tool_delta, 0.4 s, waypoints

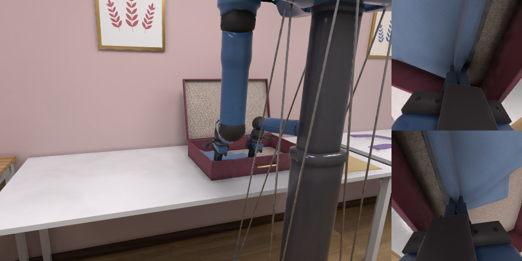R 315 509 1363, -8 97 25, -29 -26 92, 8. L 121 508 1299, -8 97 24, 31 26 -92, 12. Base. Camera 566, 0 25 97, 100 -2 0

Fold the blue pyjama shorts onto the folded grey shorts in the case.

R500495502501500499498 L499504502500500500495 B500500500
